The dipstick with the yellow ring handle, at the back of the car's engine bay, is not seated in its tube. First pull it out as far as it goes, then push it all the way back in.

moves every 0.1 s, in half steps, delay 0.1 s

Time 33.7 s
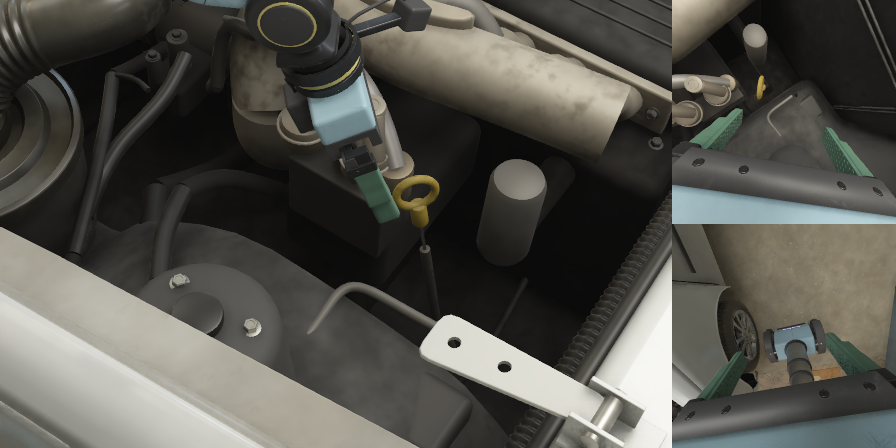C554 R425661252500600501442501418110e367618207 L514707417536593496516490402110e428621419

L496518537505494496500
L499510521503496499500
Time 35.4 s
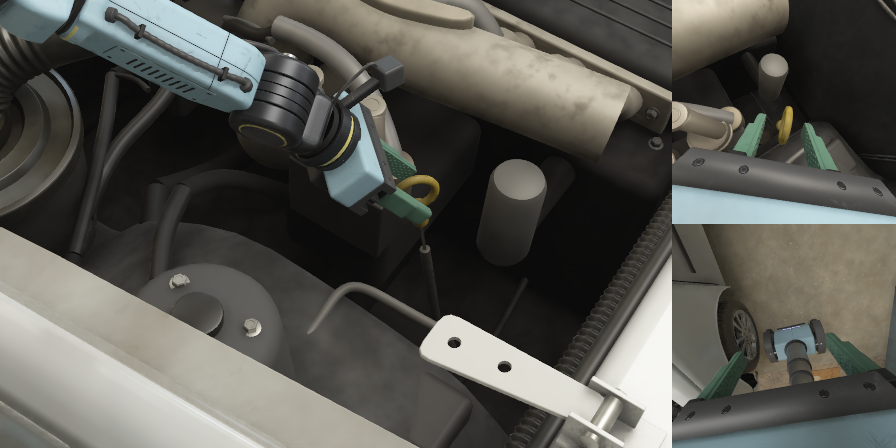C554 R425661252500600501442501418110e367618207 L526733428565576508520493402050e429649419

L500500500500500500460
L500500500500500500460
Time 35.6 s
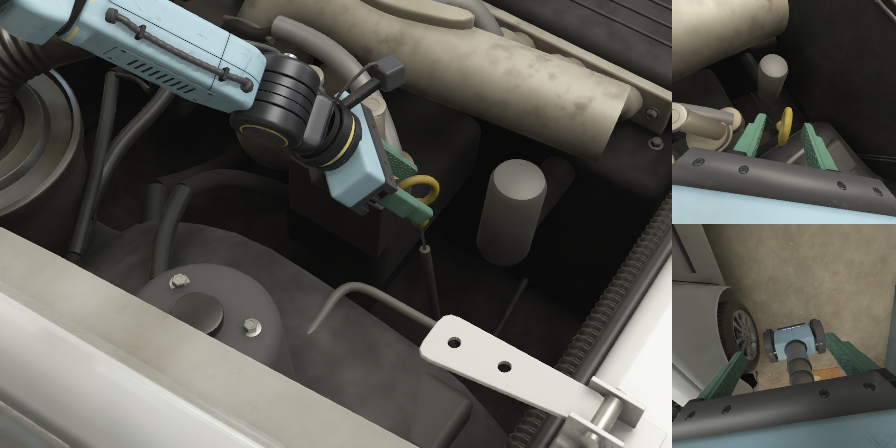C554 R425661252500600501442501418110e367618207 L526733428565575509520493402050e429649419

L500500500500500500460
L500500500500500500468
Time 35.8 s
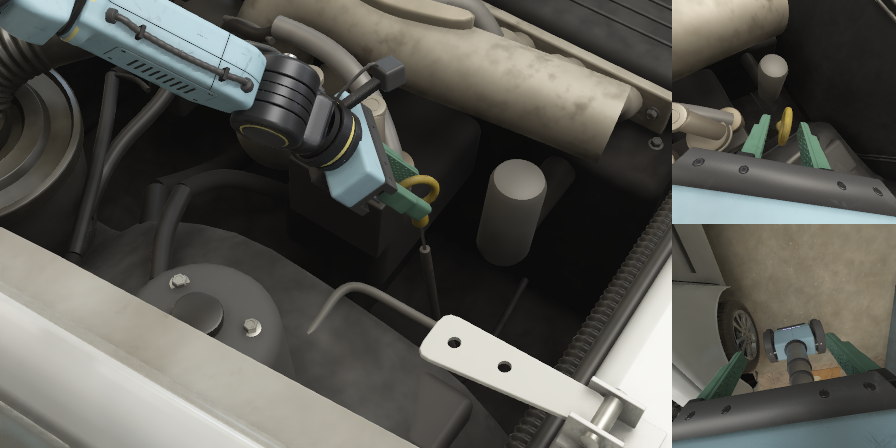C554 R425661252500600501442501418110e367618207 L526733428565576509520493402032e429649419

hold
hold
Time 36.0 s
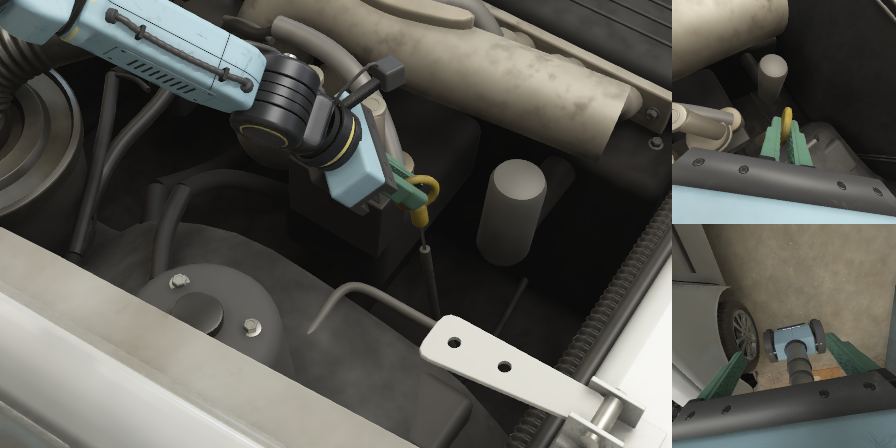C554 R425661252500600501442501418110e367618207 L526733428565575508520493402009e429649419

hold
hold
L496484502
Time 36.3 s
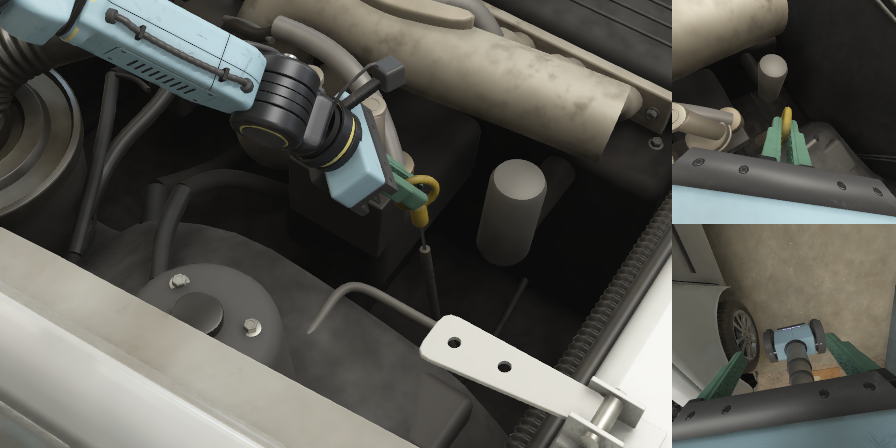C554 R425661252500600501442501418110e367618207 L526733428565575508520493402009e429649419

L494466501
L492442502
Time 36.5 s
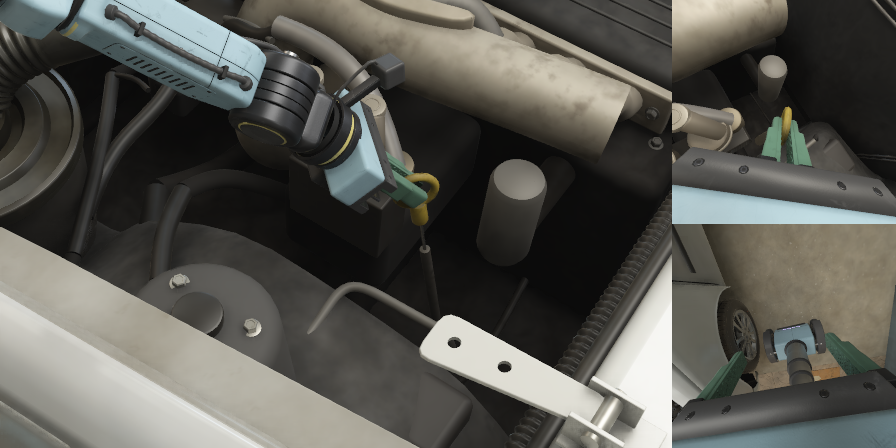C554 R426662252500600501442501418110e367618207 L526731428565575508520493402009e429648419

L489426503
L486416503
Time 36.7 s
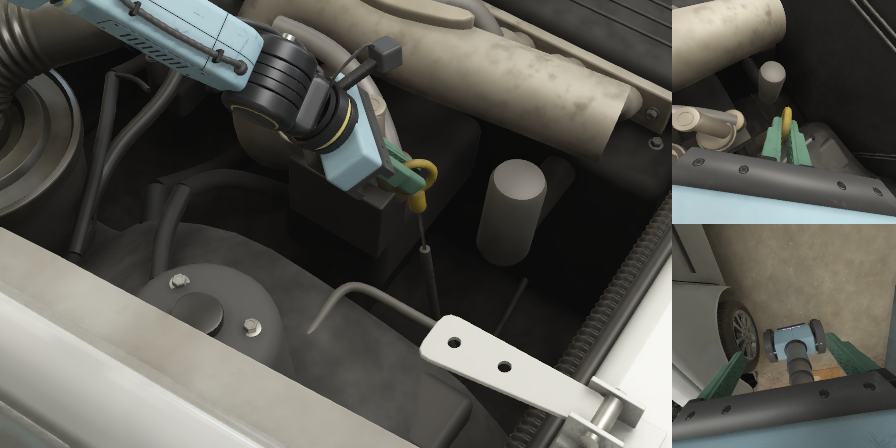C554 R425661252500600501442501418110e367618207 L525725428565575508520493402009e429640420

L486416503
L489424503
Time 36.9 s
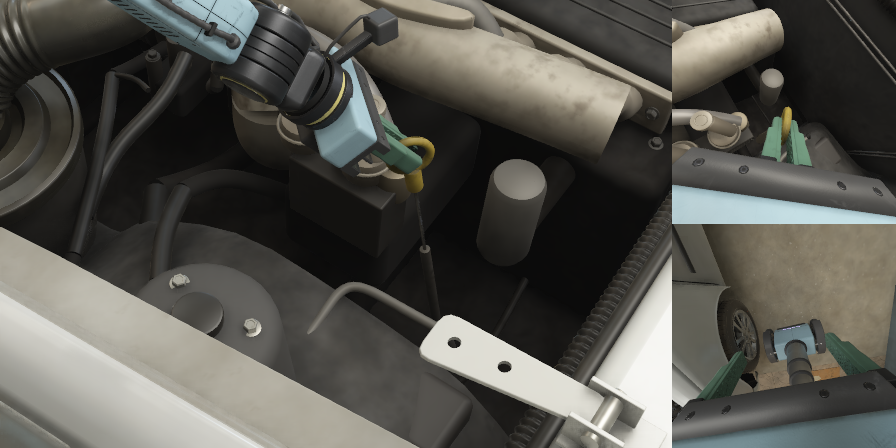C554 R425662252500600501442501418110e367618207 L523716428565575508520493402009e430629418

L492434502
L493446503
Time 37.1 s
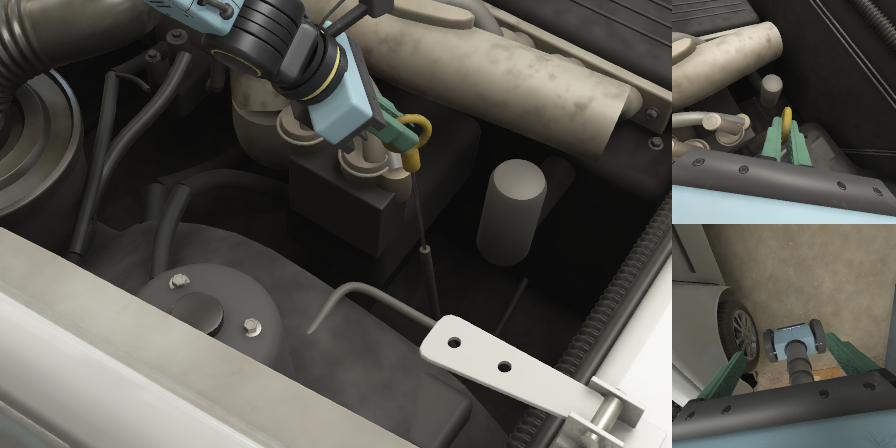C554 R425661252500600501442501418110e367618207 L522708429565576509521493402009e430620417

L496454502
L498466503
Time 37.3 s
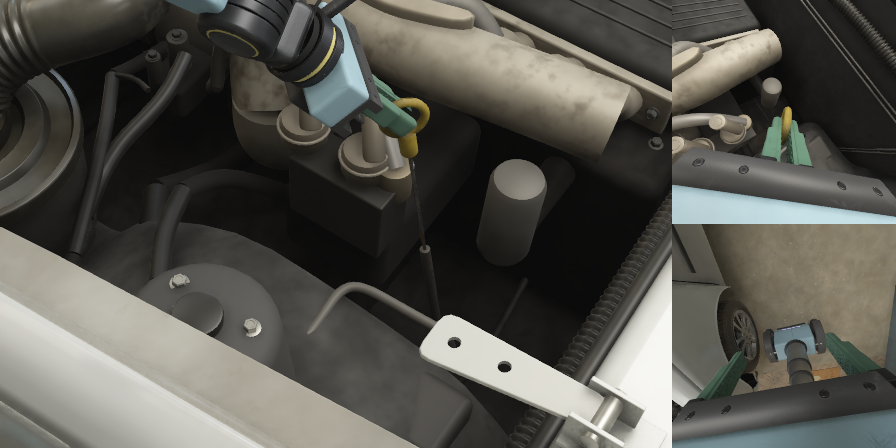C554 R425661252500600501442501418110e367618207 L521703429565576508520493402009e428615417

L499474502
L501484503501500498500
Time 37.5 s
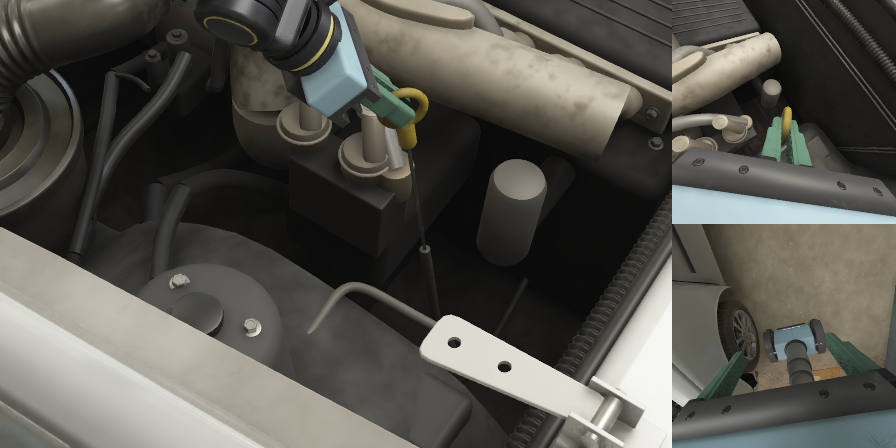C554 R425662252500600501442501418110e367618207 L520701429565576508520493402009e426613418

hold
hold
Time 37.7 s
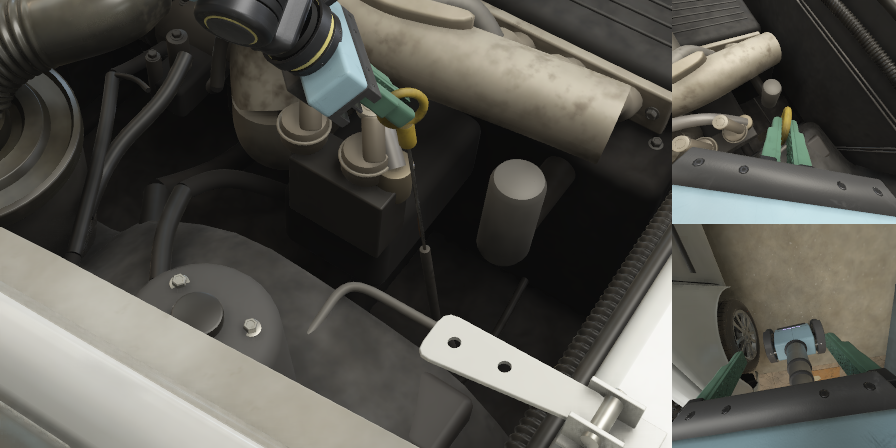C554 R426662252500600501442501418110e367618207 L520701429564576508520494402009e426613418

hold
L504504500
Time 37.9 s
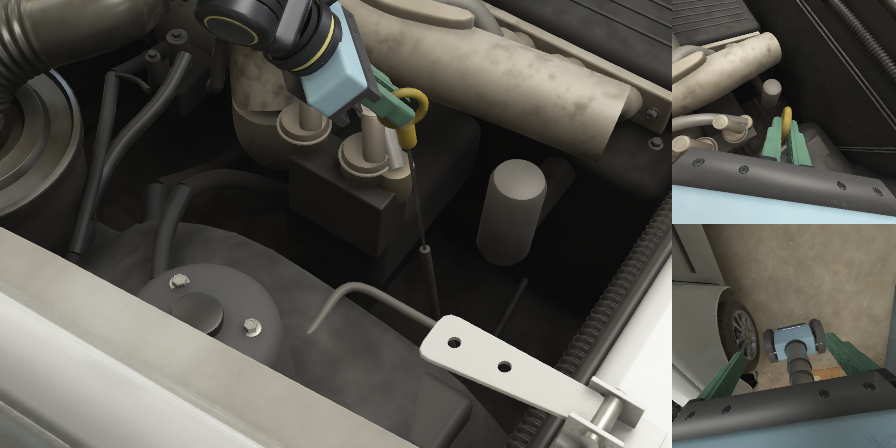C554 R426662252500600501442501418110e367618207 L520701429564576508520494402009e426613418

L509528501
L515564498e532542487
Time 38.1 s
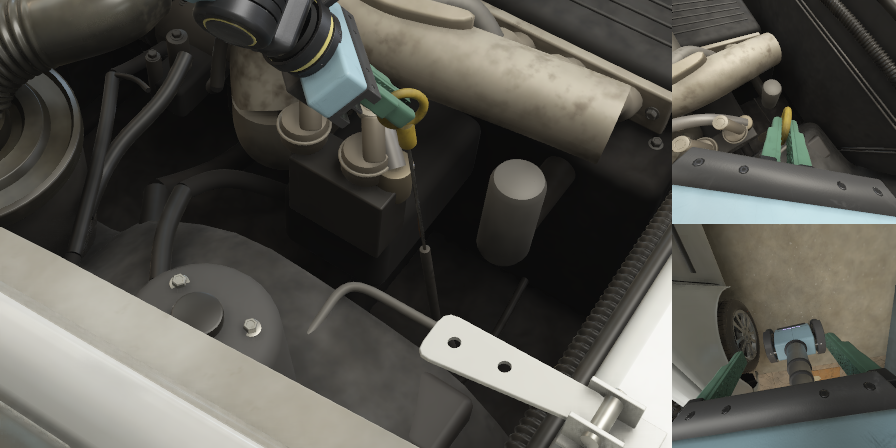C554 R425661252500600501442501418110e367618207 L520702429565575509521494402009e426613418

L518588497e528570496
L521592497e511596512
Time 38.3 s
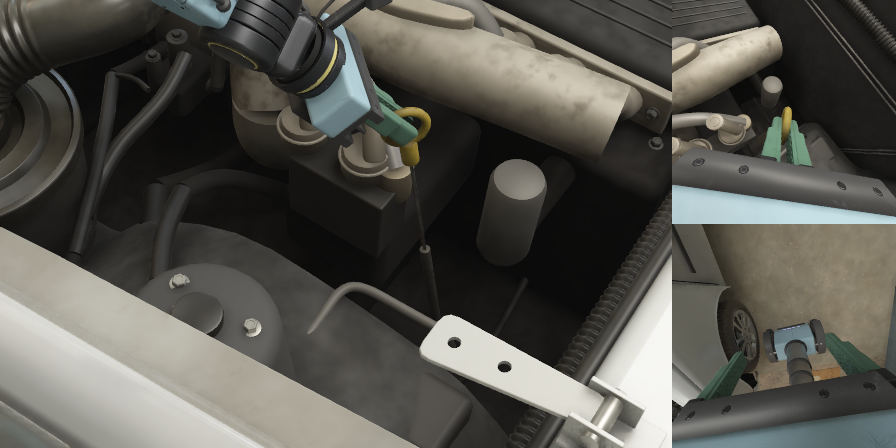C554 R425661252500600501442501418110e367618207 L522710429565575509520494402009e430617416

L520592498
L518588497
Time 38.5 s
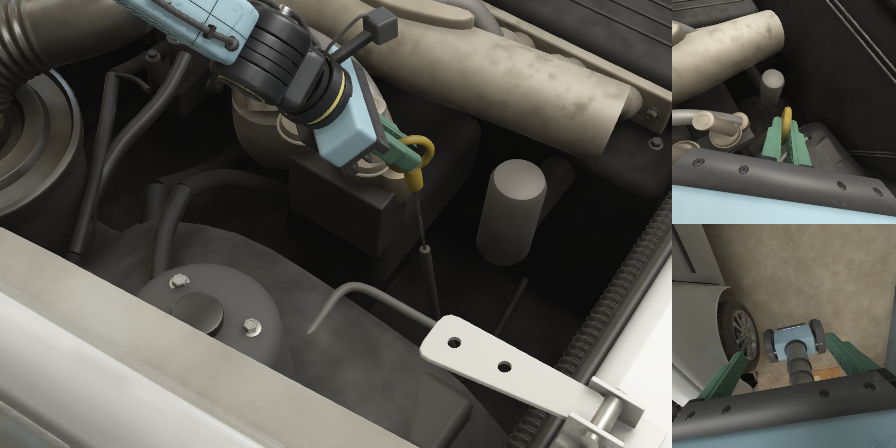C554 R425661252500600501442501418110e367618207 L524720428565575509520494402009e431627417

L517584499
L514576500
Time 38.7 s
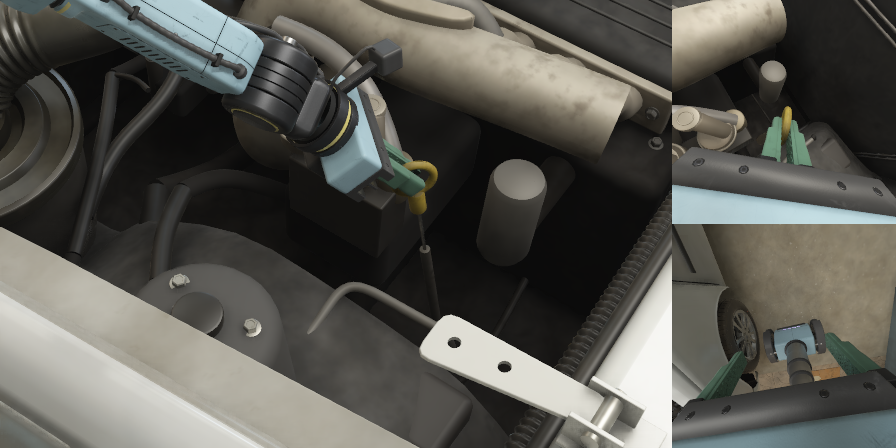C554 R425661252500600501442501418110e367618207 L525729428565576509520494402009e429641419

L512566500
L509556501
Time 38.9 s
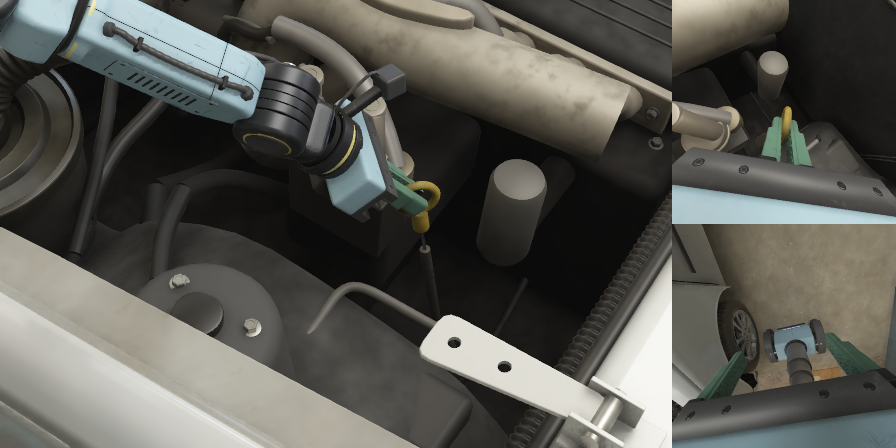C554 R425661252500600501442501418110e367618207 L527737428565575509520494402009e427655419

L507544500
L504534500500498500500
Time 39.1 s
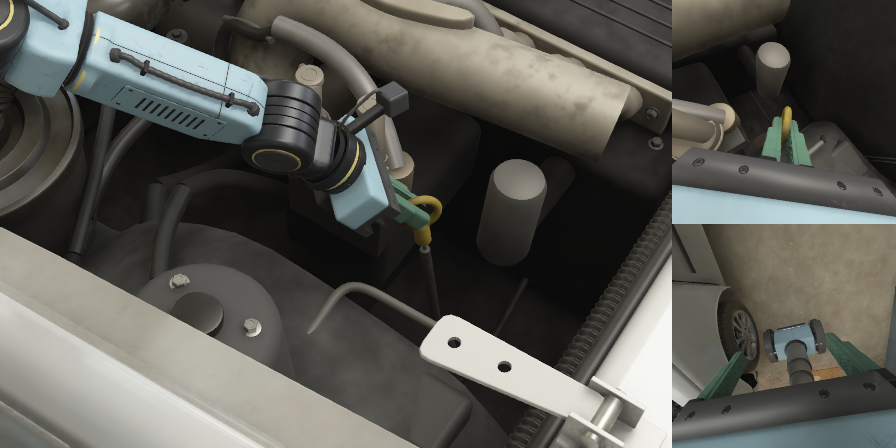C554 R425661252500600501442501418110e367618207 L528743427565575509520494402009e427663416

L503524502
L502512501
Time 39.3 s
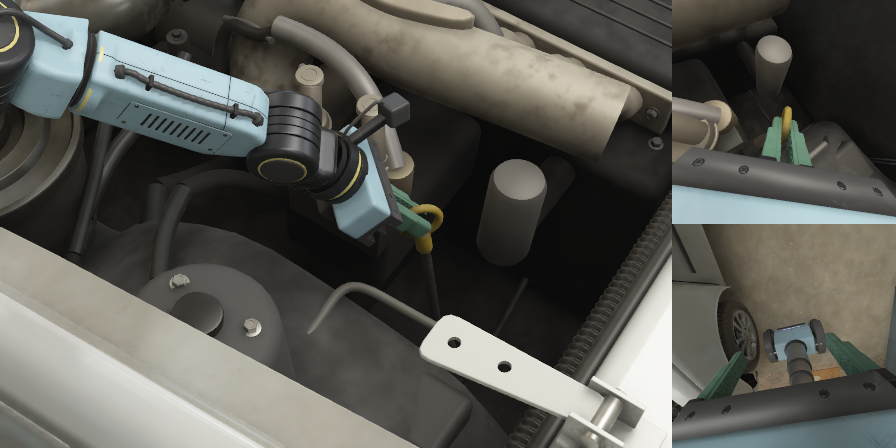C554 R425661252500600501442501418110e367618207 L528745427565575509520494402009e428667413

hold
hold
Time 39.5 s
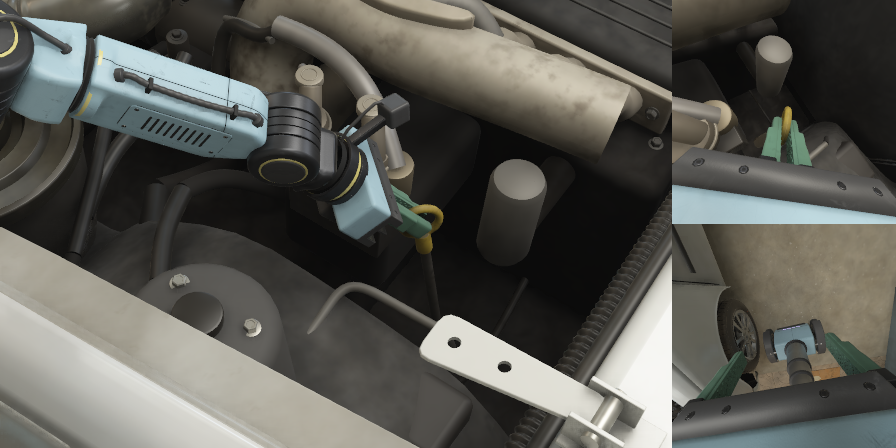C554 R425661252500600501442501418110e367618207 L528745427565575509521494402009e428668412

L500508500500500500540
L500506500499500502540
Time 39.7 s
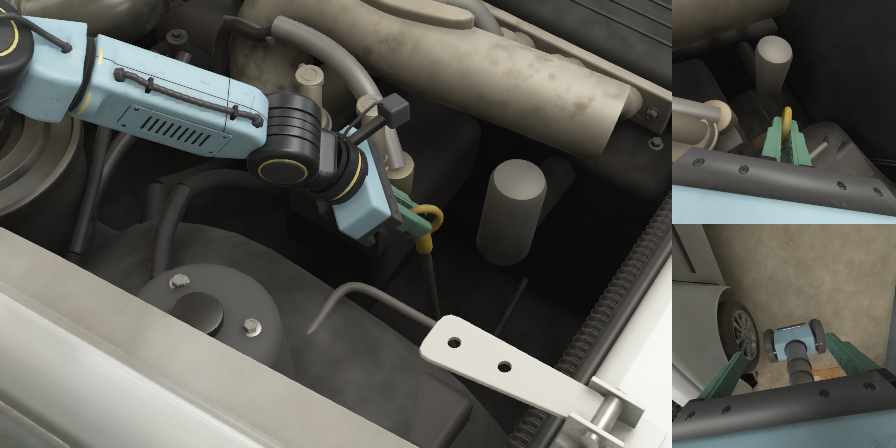C554 R425661252500600501442501418110e367618207 L528745427565575509521494402009e428668412

L501502498498500499534
L498492499500500500500
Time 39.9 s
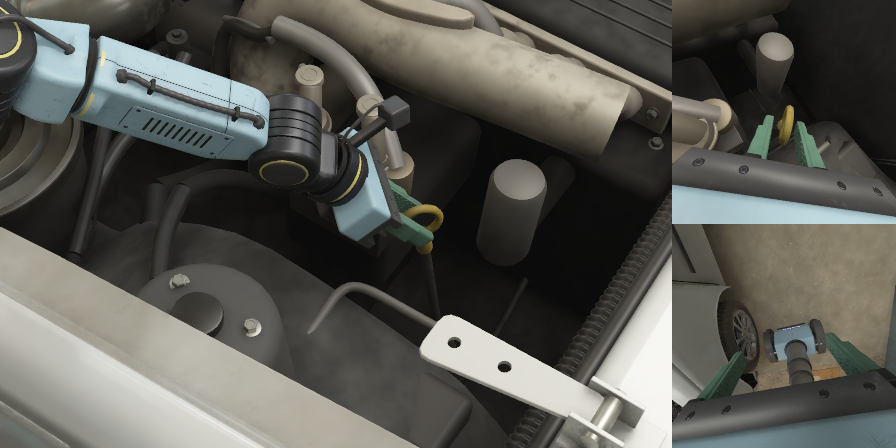C554 R426662252500600501442501418110e367618207 L528746428565576509521494402037e428668412

L482474498500500504500
L464450497497500508500
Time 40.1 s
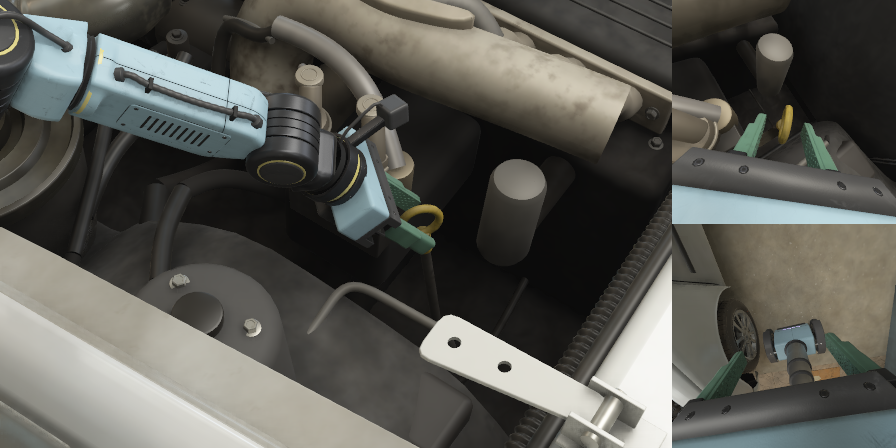C554 R425661252500600501442501418110e367618207 L527745428565576509521494402049e428667413

L451430491498502511500
L448420482496504514500e528324508
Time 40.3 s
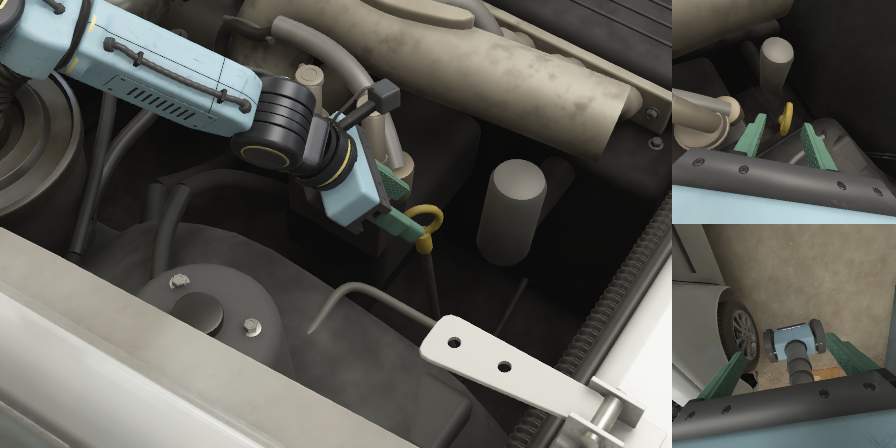C554 R425661252500600501442501418110e367618207 L523739428563578509521494402049e427659418

L447414479496504518500e532322480
L447406491496500518500e504350482
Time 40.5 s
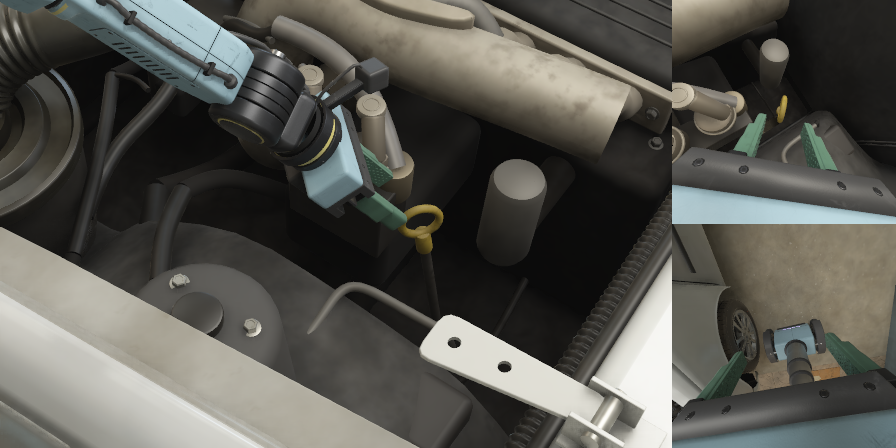C554 R425661252500600501442501418110e367618207 L518730426559581507520494402049e429640419

L450400497497500517500
L453400496497500517500
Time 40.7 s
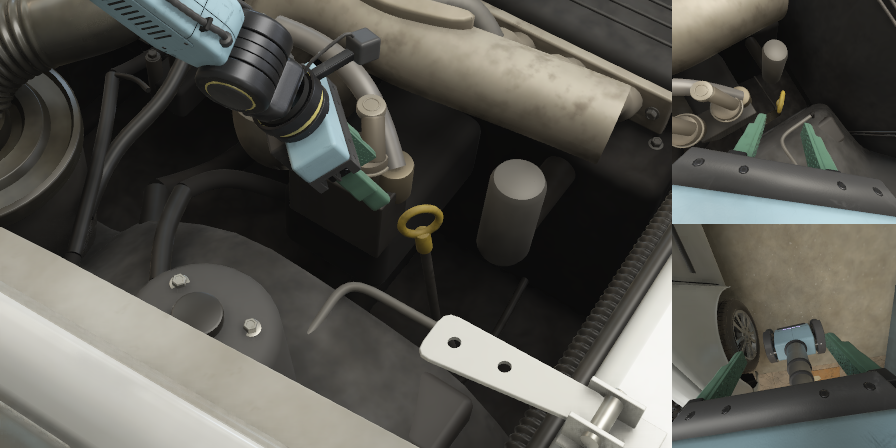C554 R425662252500600501442501418110e367618207 L513720425554584506520494402049e431624417

L463414496496500514500
L474434496497502512500
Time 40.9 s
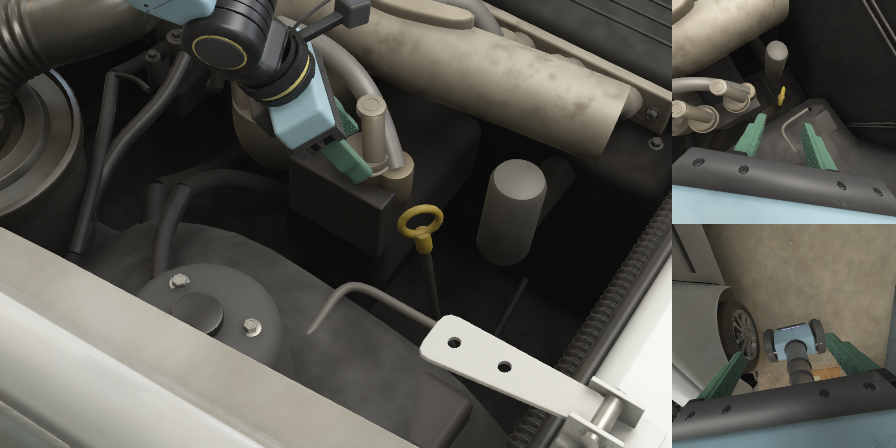C554 R425661252500600501442501418110e367618207 L508709425549587505521494402049e427614418

L485462498
hold
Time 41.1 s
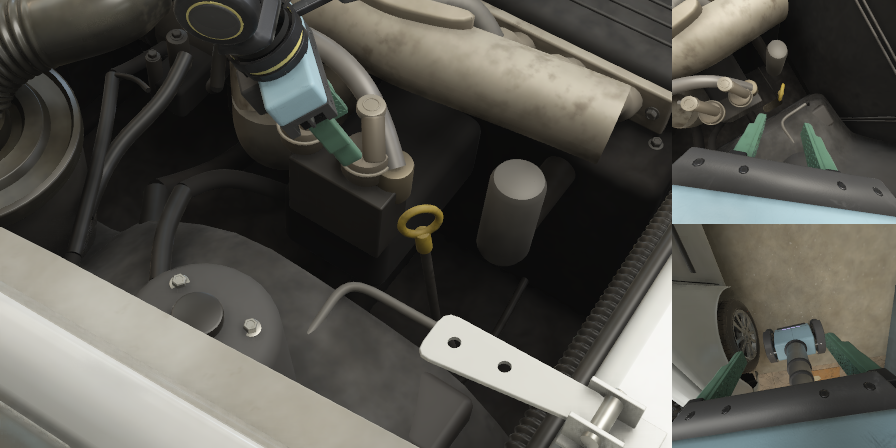C554 R425661252500600501442501418110e367618207 L506703424546589504520494402049e423609419

L498500499499500502500
hold
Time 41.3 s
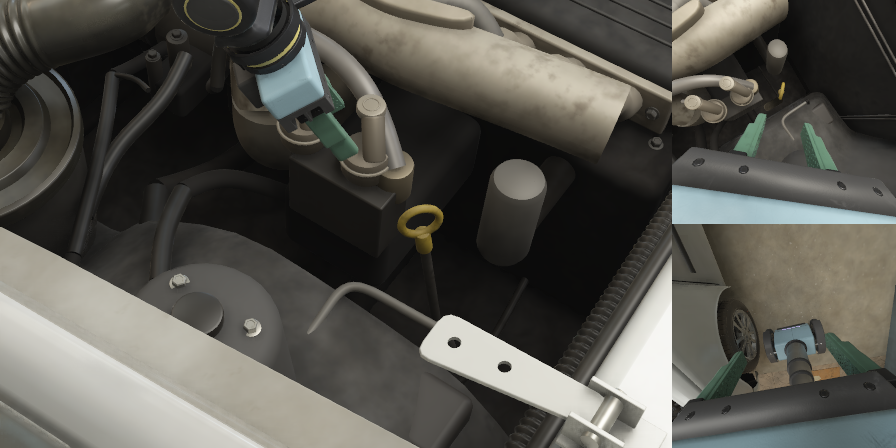C554 R425661252500600501442501418110e367618207 L505703424545589504520494402049e421608419

L500500500
hold
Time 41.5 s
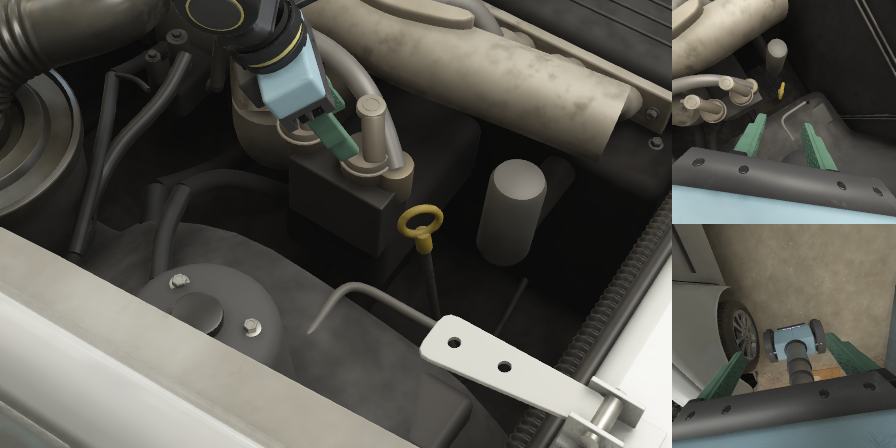C554 R425661252500600501442501418110e367618207 L506702424545589503520493402049e421608419

hold
hold
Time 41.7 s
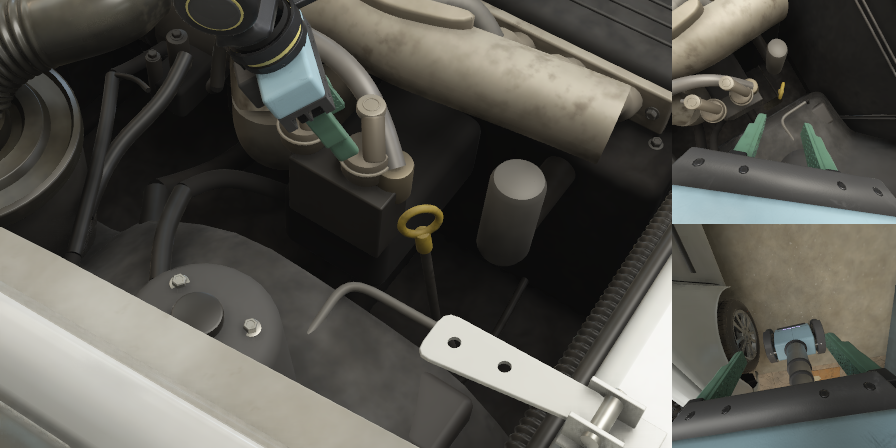C554 R425661252500600501442501418110e367618207 L505702424545589503520493402049e421608419

hold
hold
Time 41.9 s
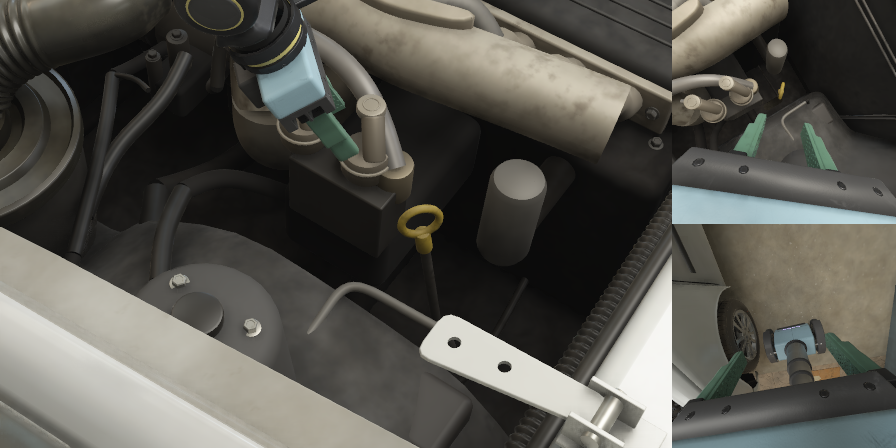C554 R425661252500600501442501418110e367618207 L505703424545589503520493402049e421608419

hold
hold
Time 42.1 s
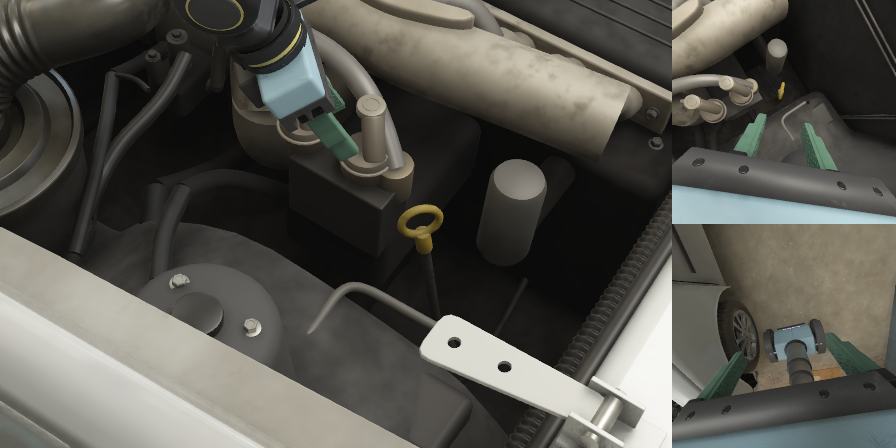C554 R425661252500600501442501418110e367618207 L505703424545589503520493402049e421608419

done
